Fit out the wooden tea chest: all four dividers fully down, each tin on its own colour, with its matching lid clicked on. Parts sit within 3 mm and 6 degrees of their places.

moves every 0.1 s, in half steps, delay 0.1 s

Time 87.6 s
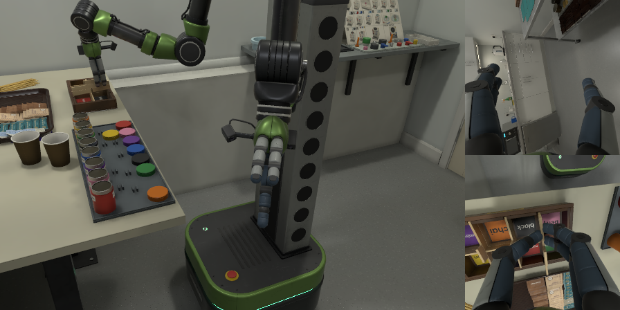C529 R383616582514598488541483410000t500492644i512507646m488507645e464584582 L515587373488546412506589545126t500575645i512426647m488426647e531586489

R502508501510500503500
R503508500
R502506501
R502504501
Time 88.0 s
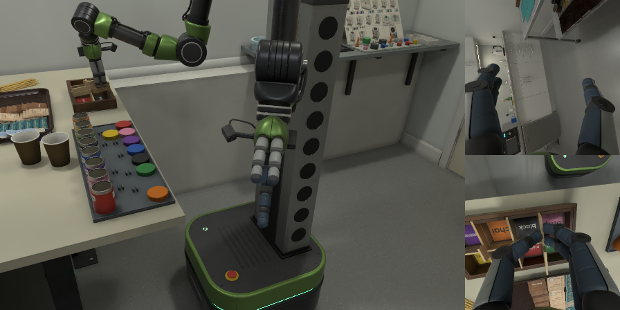C529 R382617582512599493541488410000t500492644i512507646m488507645e465584581 L515587373488546412506589545126t500575645i512426647m488426647e531586489

R503502500499498502500
hold
R504500498500496500500
R503500497500496500500
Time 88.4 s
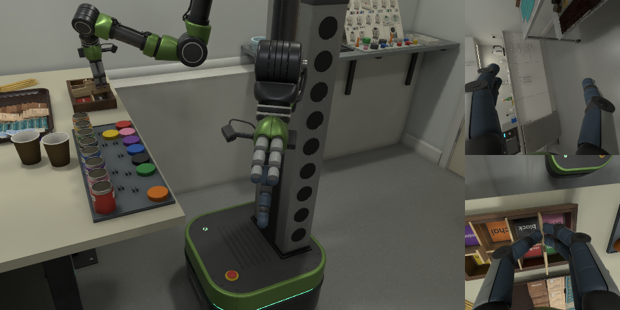C529 R383618582512599493542488410000t500492644i512507645m488507645e466584581 L515587373488546412506589545126t500575645i512426647m488426647e531586489

R501502498
R500502500499500502500
R500504503
R500504503499502502500
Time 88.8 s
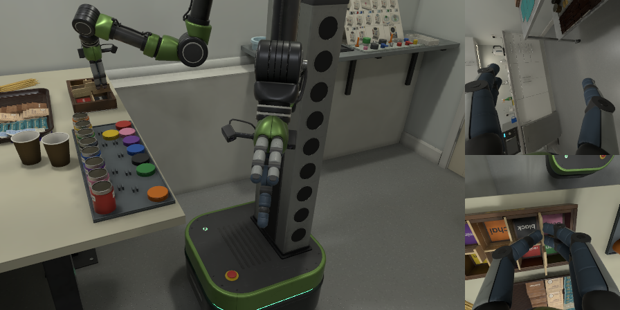C529 R383618581512599493543488411000t500492644i512507646m488507645e466585581 L515587373488546412506589545126t500575645i512426647m488426647e531586489

R499504502
R497504500499500502500
R497504500499500504500
hold
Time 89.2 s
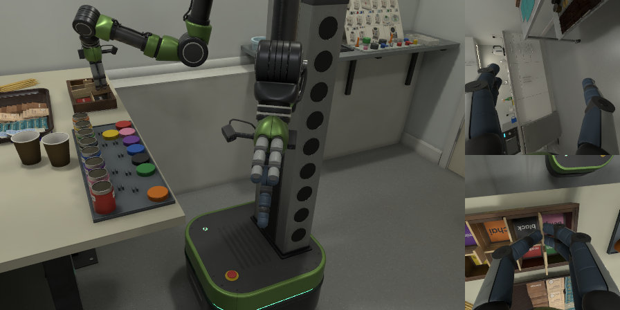C529 R382619581511599492543488410000t500492644i512507646m488507645e466585581 L515587373488546412506589545126t500575645i512426647m488426647e531586489

R501502498499502504500
R503502497499504502500
R504502495499506502500
R504502495500506500500
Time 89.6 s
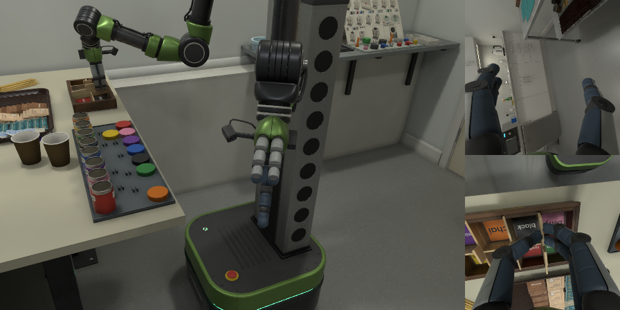C529 R382620581509599492542489410000t500492644i512506645m488507645e467585582 L516587373488546412506589545126t500575645i512426647m488426647e531586489

R503502500
R500500503500498500500
R499500504500494500500t500528483m500474484
R501500506500492500500
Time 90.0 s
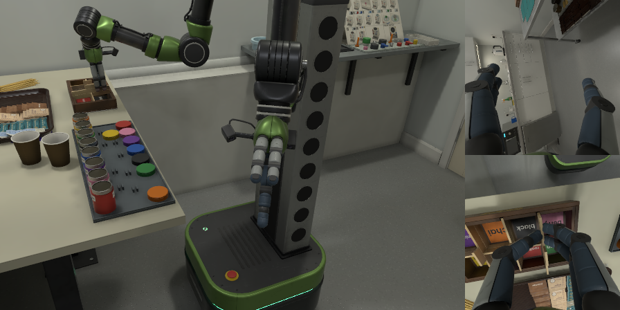C529 R382620581509599492540489409000t500492644i512506645m488507645e467585582 L515587373488546412506589545126t500575645i512426647m488426647e531586489

R500498503499496502500
R503498500499502502500
R504500498500506500500
R505500497500508500500
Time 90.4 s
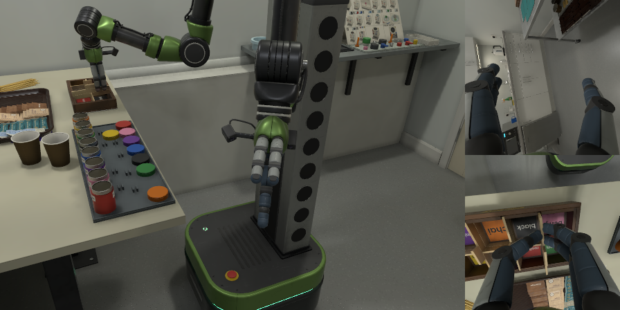C529 R382620581509599492543489410000t500492644i512507645m488507645e467585582 L515587373488546412506589545126t500575645i512426647m488426647e531586489

R504502498500504500500
R502502501499498502500
R502502504
R502502504499496502500
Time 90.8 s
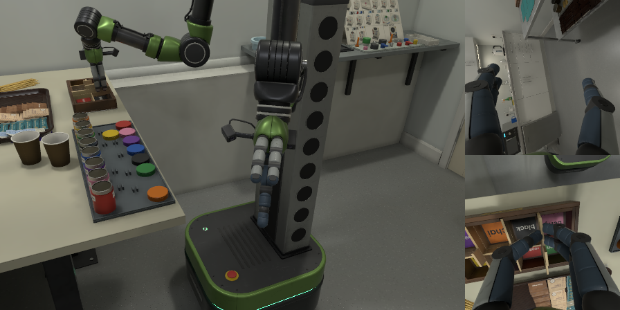C529 R382621581508599491540489409000t500492644i512506645m488507645e468585582 L515586373488546412506589545126t500575645i512426647m488426647e531586489

R502500504499498502500
hold
R502500501
hold
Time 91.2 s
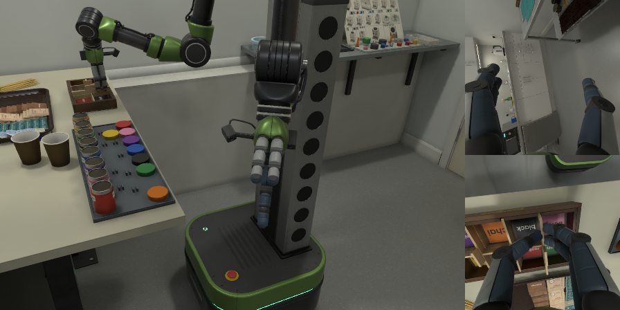C529 R382621581508599491542488410000t500492644i512506645m488507645e468585582 L515587373488546412506589545126t500575645i512426647m488426647e531586489

hold
R503502503497500503500
R503506505493500505500
R502510507492500507500
R502510504
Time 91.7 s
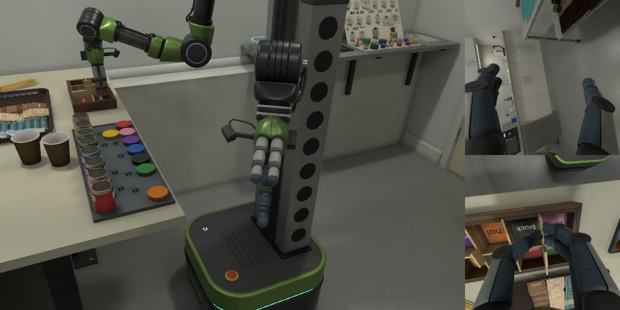C529 R383621581506599489542488410000t500492644i512506645m488507645e469585582 L515587373488546412506589545126t500575645i512426647m488426647e531586489

R500508503
hold
R502504501
R501502498
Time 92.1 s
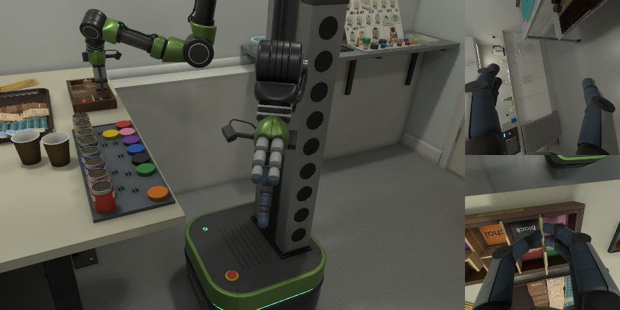C529 R383623582505599487543486411000t500492644i512507645m488507645e471585583 L516587373488546412506589545126t500575645i512426647m488426647e531586489

hold
R501500496
R500500497
R501502498
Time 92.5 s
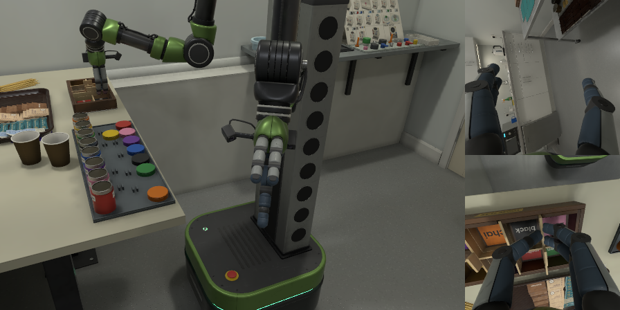C529 R383623581505599487542486410000t500492644i512507645m488507645e471585583 L515587373488546412506589545126t500575645i512426647m488426647e531586489

R502506504
R502510504t500527484i500473483
R502512504
R502512501
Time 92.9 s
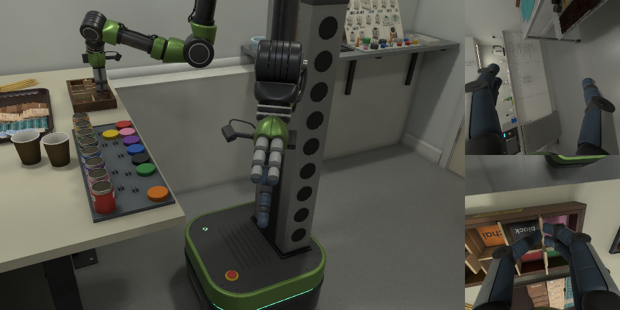C529 R383624581505599487542486410000t500492644i512506645m488507645e471585583 L515587373488546412506589545126t500575645i512426647m488426647e531586489

R502510501
R502510501
R502508501
hold
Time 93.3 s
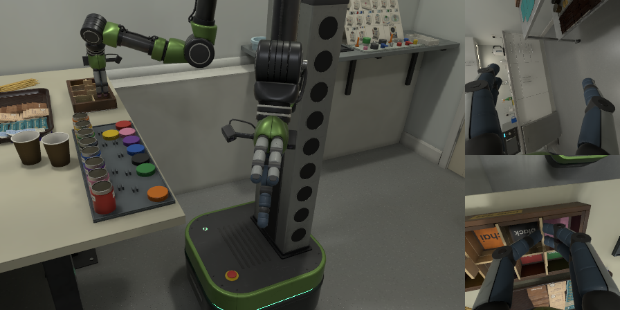C529 R383626582505599487542487410000t500492644i512506645m488507645e472585583 L515587373488546412506589545126t500575645i512426647m488426647e531586489

hold
R502500501
hold
hold
hold
R502498501
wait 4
R502500501t500514493i500486493m500486493
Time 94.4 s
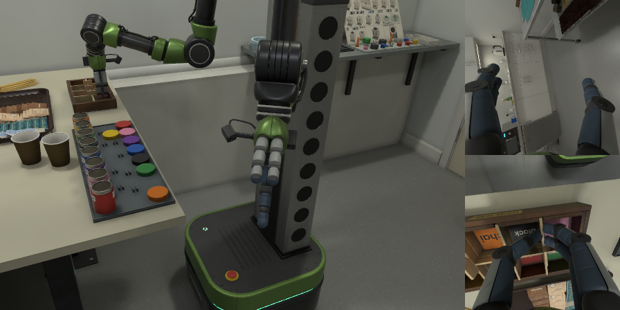C529 R383627582505599487542486410000t500492644i512506645m488507645e472586583 L515587373488546412506589545126t500575645i512426647m488426647e531586489

R502502501t500501500i500499500m500499500
Rt500499500i500501500m500501500
Rt500498500i500502500m500502500
Rt500497499i500503499m500503499
Rt500491500i500509500m500509500
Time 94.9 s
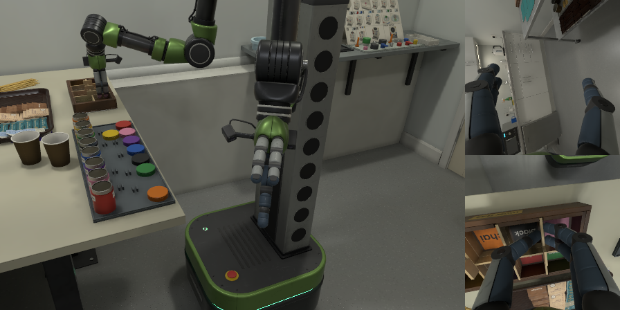C529 R383627582505599487542487410002t500490644i512509646m488509646e472585583 L516587373488546412506589545126t500575645i512426647m488426647e531586489

Rt500481501i500518501m500518501
Rt500479501i500522501m500521501
Rt500485501
Rm500509500
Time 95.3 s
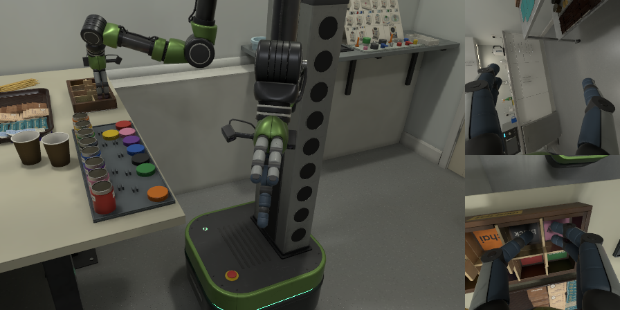C529 R383627582505599487542486410034t500473645i512525647m488524647e472586583 L515587373488546412506589545126t500575645i512426647m488426647e531586489

hold
hold
Rt500499500
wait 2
R500498500
R500492500
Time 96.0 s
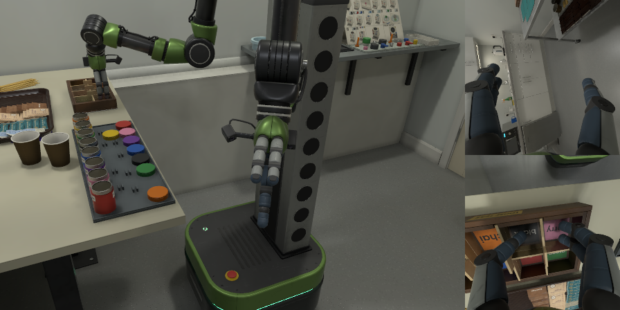C529 R383627582505599487543487410051t500466645i512533647m488533647e472586583 L515587373488546412506589545126t500575645i512426647m488426647e531586489

R502484501
R502470501
R502452501
R500432500
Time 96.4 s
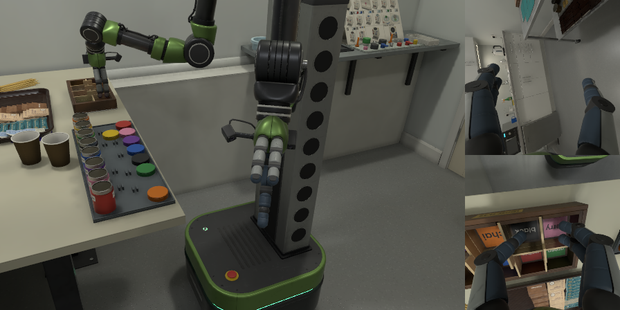C529 R383624582505599487543487411051t500465645i512533647m488533647e471585583 L515587373488546412506589545126t500575645i512426647m488426647e531586489

R502416501
R504418488498498499500
R511432468500494500500
R522452438500488500500
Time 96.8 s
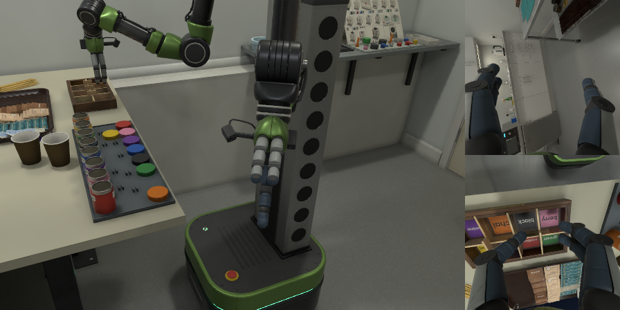C529 R383611581505599487543486411051t500465645i512533647m488533647e468585582 L515587373488546412506589545126t500575645i512426647m488426647e531586489

R530466411502482501500
R538476389502478501500
R539482378502476501500
R540486373500476503500
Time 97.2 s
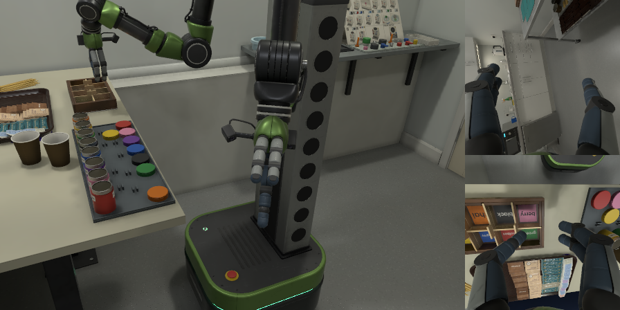C529 R388605565505599489552488416051t500465645i512533647m488533647e468585580 L515587373488546412506589545126t500575645i512426647m488426647e531586489

R541488372500476503500
R541490372500476503500
R541492372500476503500
R541494372502476501500
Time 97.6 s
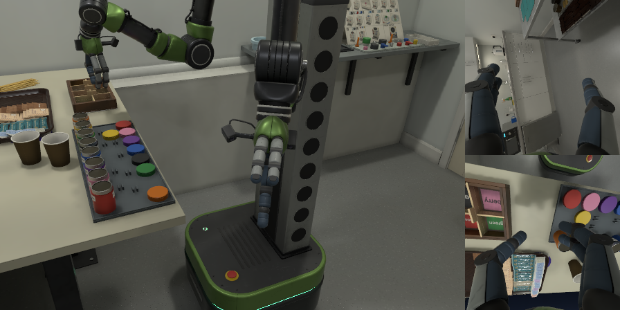C529 R394603542505599491564490424051t500465645i512534647m488533647e469585575 L515587373488546412506589545126t500575645i512426647m488426647e531586489

R543496373502476501500
R541494372502476501500
R543496373500476503500
R541496372500476503500
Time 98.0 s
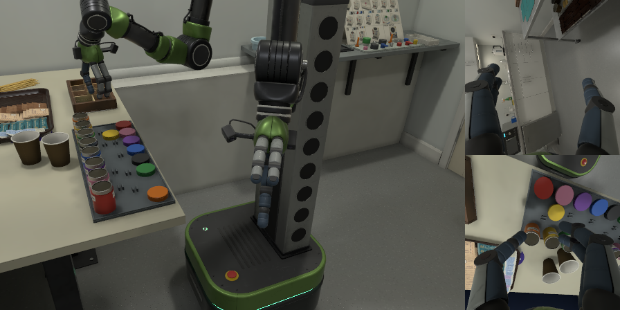C529 R401602520505600494575492434051t500465645i512534647m488533647e467583568 L515587373488546412506589545126t500575645i512426647m488426647e531586489

R543498373500476503500
R541500372500476503500
R541500372500476503500
R541500372502476501500
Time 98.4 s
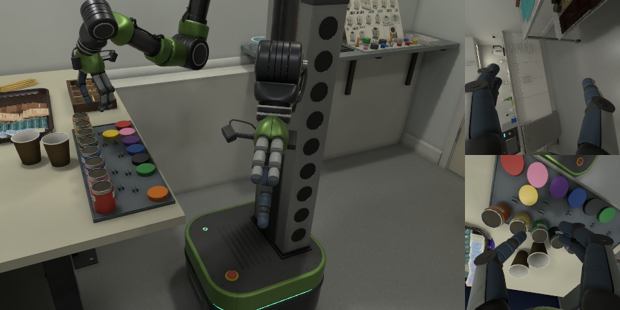C529 R408602497503600495584495446051t500465645i512534647m488533647e465580557 L516587372488546412506589545126t500575645i512426647m488426647e531586489

R543500373500476500500
R543502373499476502500
R542504374500476503500
R542504374500476503500
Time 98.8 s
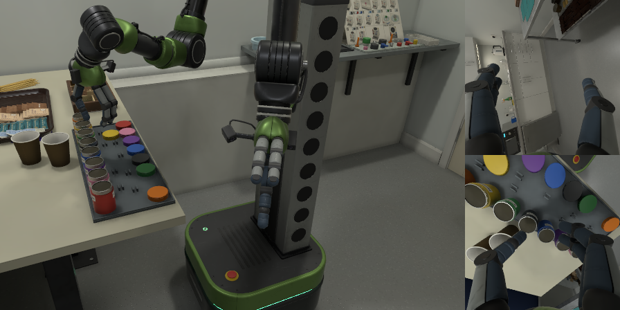C529 R416603474503600497591496458051t500465645i512534647m488533647e464575544 L516587372488546412506589545126t500575645i512426647m488426647e531586489

R542504374500476503500
R542506374500476503500
R540510373500476503500
R540512376500476503500
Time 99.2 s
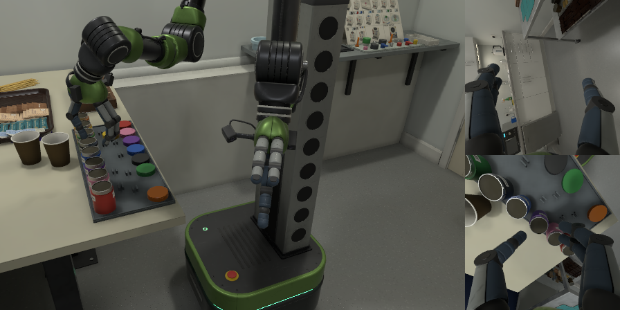C529 R422604452502600499596498472051t500465645i512534647m488533647e465567529 L516587372488546412506589545126t500575645i512426647m488426647e531586489

R538516382499478502500
R534520397499480502500
R527526419499484502500
R518528448499488502500
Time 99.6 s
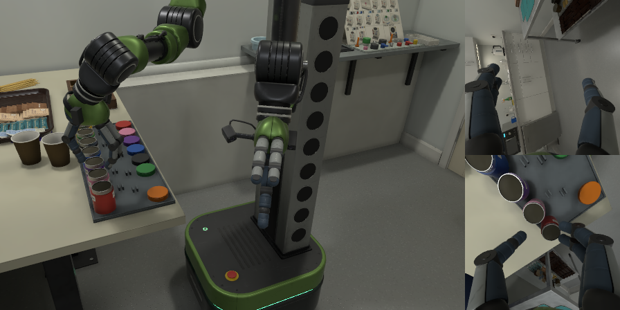C529 R429607431501600500599499485051t500465645i512534647m488533647e466553514 L516587372488546412506589545126t500575645i512426647m488426647e531586489

R510528475
R505520494
R502510501
hold
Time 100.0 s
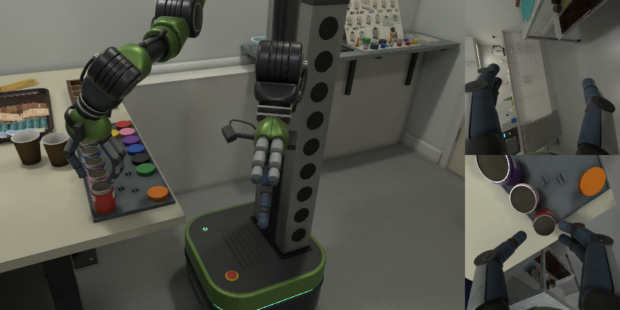C529 R430612426500600500599500489051t500465645i512534647m488533647e467544508 L516587372488546412506589545126t500575645i512426647m488426647e531586489

hold
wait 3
R499498504
R498498506
hold
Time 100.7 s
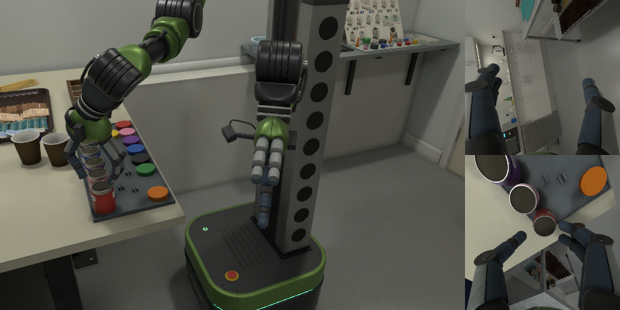C529 R430612426500600500599500489051t500465645i512534647m488533647e467545508 L516587372488546412506589545126t500575645i512426647m488426647e531586489

hold
hold
R505502504
R506506505
R506518505
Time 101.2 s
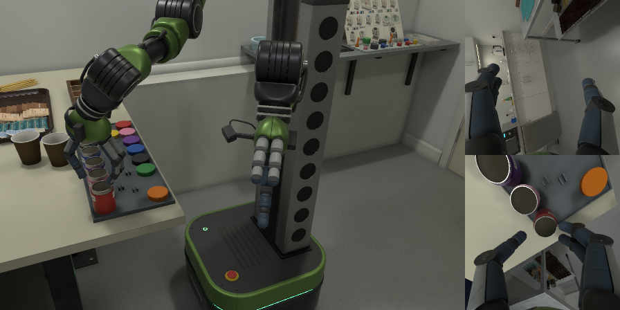C529 R430612426500600500599500489051t500465645i512534647m488533647e467545508 L516587372488546412506589545126t500575645i512426647m488426647e531586489

R505526504
R502530504
R502526504
R500520503
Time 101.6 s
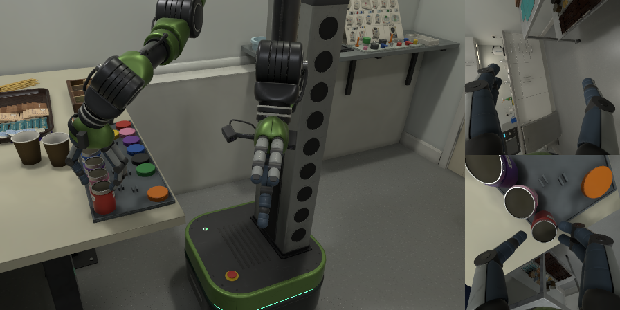C529 R431617426500600500599500489051t500465645i512534647m488533647e467545508 L516587372488546412506589545126t500575645i512426647m488426647e531586489

R500512503
hold
hold
hold
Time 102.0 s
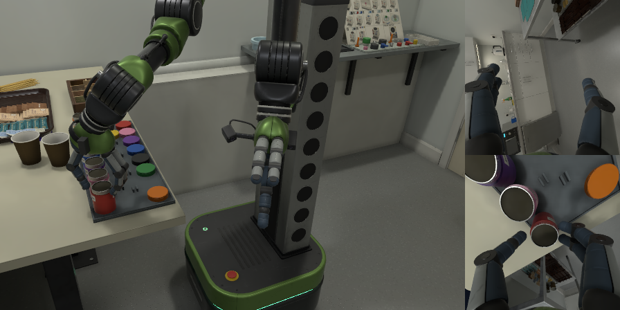C529 R431619426500600500599500489051t500465645i512534647m488533647e467543507 L516587372488546412506589545126t500575645i512426647m488426647e531586489

Rt500504500i500496500m500496500
Rt500511500i500488500m500489500
Rt500504499i500497499m500497499
Rt500502500i500498500m500498500
Rt500505499i500497499m500497499
Rt500511497i500491498m500491498
Rt500517495i500487497m500487497
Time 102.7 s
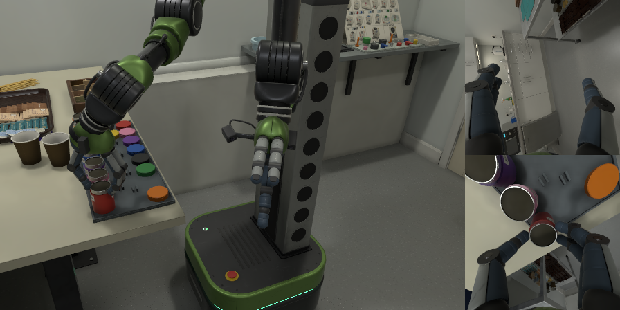C529 R431619426500600500599500489040t500471645i512528646m488528646e467543507 L516587372488546412506589545126t500575645i512426647m488426647e531586489

Ri500487497m500487497
R502496504m500487497
R502490504
R502478504
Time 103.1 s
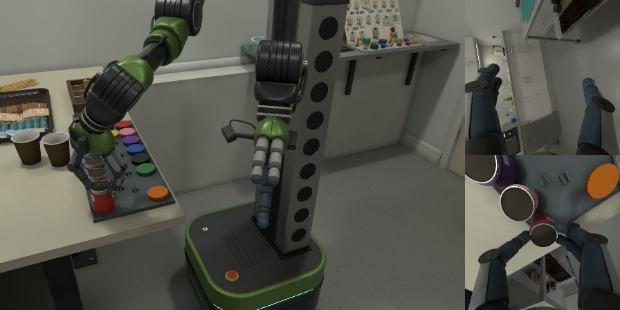C529 R431619426500600500599500489036t500474645i512526646m488527646e467543507 L516587372488546412506589545126t500575645i512426647m488426647e531586489

R500458503
R500440503
R500420503
R499408504
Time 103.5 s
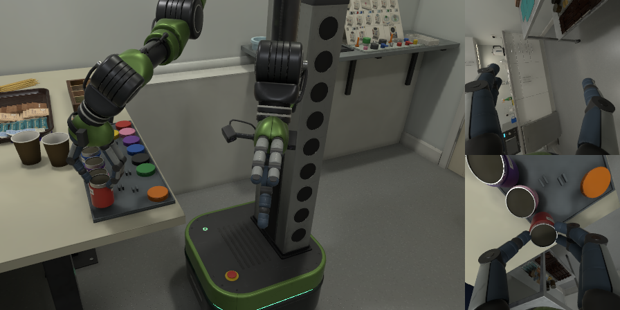C529 R431614426500600500599500489036t500474645i512526646m488527646e467546509 L516587372488546412506589545126t500575645i512426647m488426647e531586489

R495414516
R488430534
R476452562
R464464589500502500500
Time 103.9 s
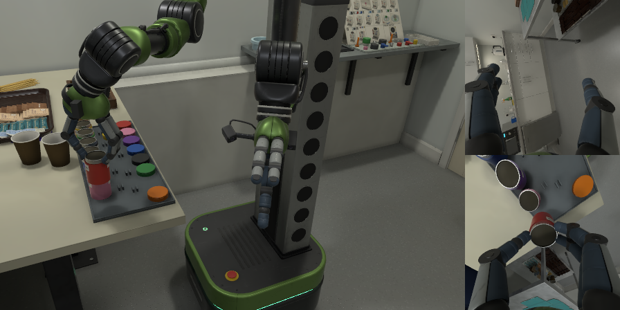C529 R430600429500600500599500489035t500474645i512526646m488527646e467549511 L516587372488546412506589545126t500575645i512426647m488426647e531586489

R454476612
R448480622
R447486627
R447488627503502500500
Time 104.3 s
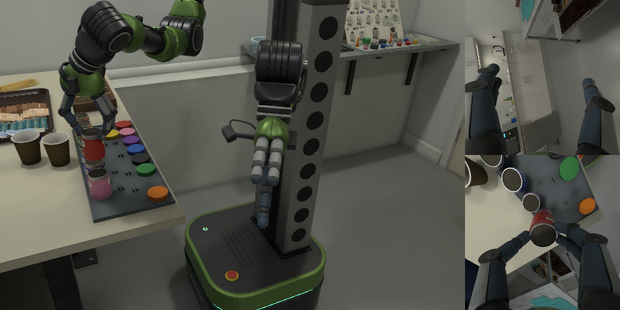C529 R423594445500600499599500488035t500474645i512526646m488527646e465562523 L515587372488546412506589545126t500575645i512426647m488426647e531586489

R447490627
R447490627
R447494627500502500500
R447494627
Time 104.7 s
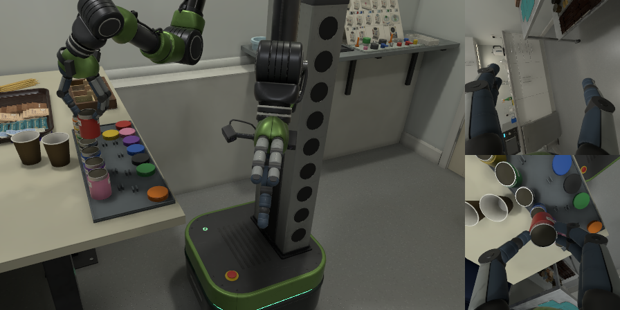C529 R413593467500600500599499487035t500474645i512526646m488527646e463571538 L516587372488546412506589545126t500575645i512426647m488426647e531586489

R447496627
R447496627502502501500
R446498628
R447498627
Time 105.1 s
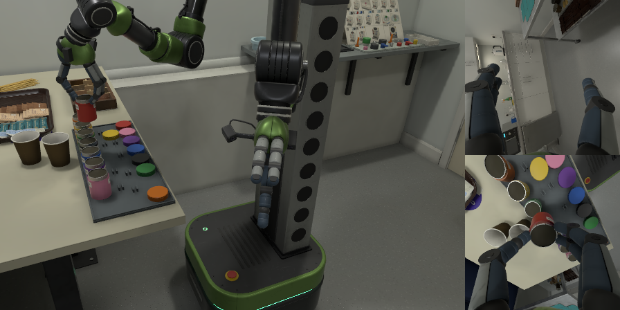C529 R404592489500600499599499486035t500474645i512526646m488527646e462578551 L516587372488546412506589545126t500575645i512426647m488426647e531586489

R447498627
R447498627500502500500
R446500628
R447500627
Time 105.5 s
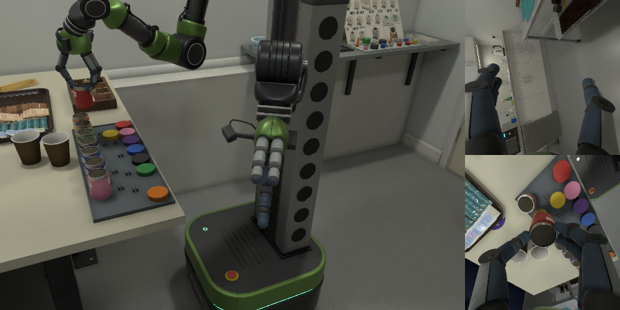C529 R395592511500600500599500485035t500474645i512526646m488527646e463581562 L516587372488546412506589545126t500575645i512426647m488426647e531586489

R449502628502502501500
R447502627
R447504627502502501500
R447506627
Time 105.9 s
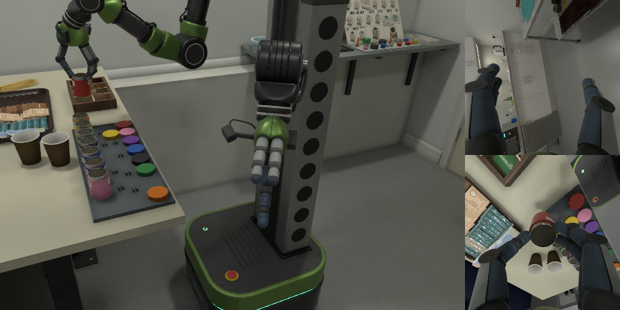C529 R385592533500600500599500484035t500474645i512526646m488527646e463583571 L515587373488546412506589545126t500575645i512426647m488426647e531586489

R447508627500502500500
R447508627
R448510625500502500500
R450512624502502501500
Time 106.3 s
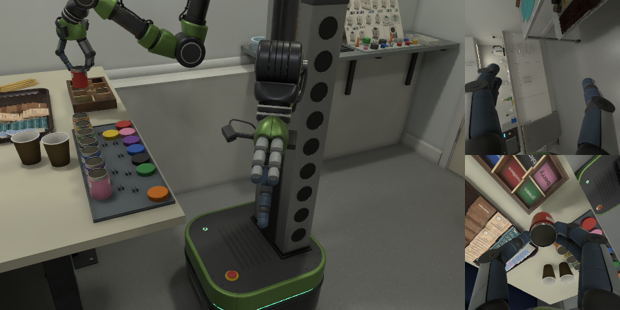C529 R376594555501600499599499483035t500474645i512526646m488527646e462583577 L515587373488546412506589545126t500575645i512426647m488426647e531586489

R453518616
R457522604502502501500
R470532576
R482540547
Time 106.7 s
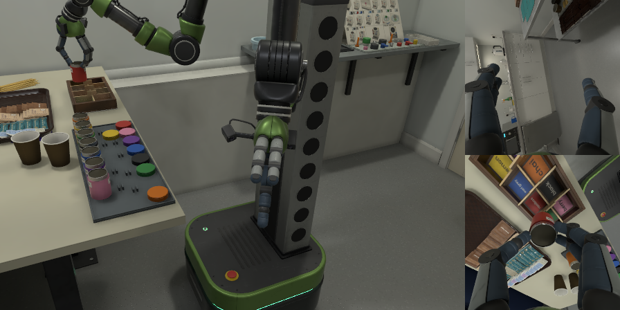C529 R367597576501600500598499482035t500474645i512526646m488527646e459583581 L515587373488546412506589545126t500575645i512426647m488426647e531586489

R492540522
R498532509
R502518501
hold
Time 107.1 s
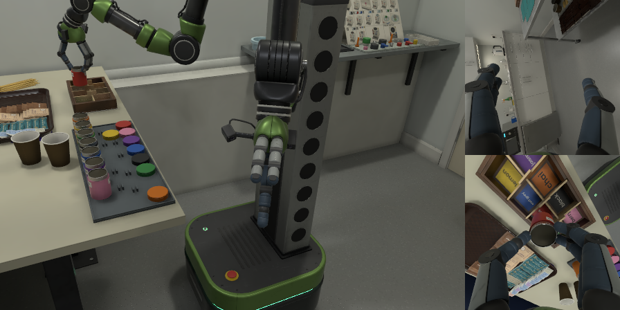C529 R365604582501600500598499482035t500474645i512526646m488527646e460583583 L515586373488546412506589545126t500575645i512426647m488426647e531586489

hold
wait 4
R501498498
hold
hold
